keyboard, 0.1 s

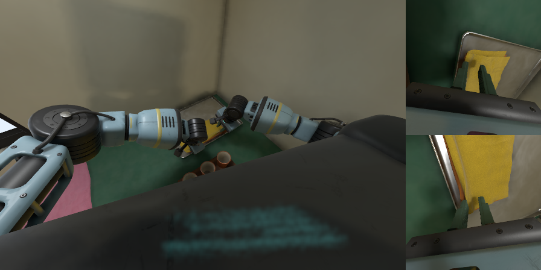R 93 563 451, -19 94 27, -56 -33 76, 22. L -62 563 337, -19 94 28, -56 -34 76, 22. Base. Camera 608, 0 81 58, 100 0 0

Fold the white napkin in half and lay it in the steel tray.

R> r7 k1 L> r7 k1 l1
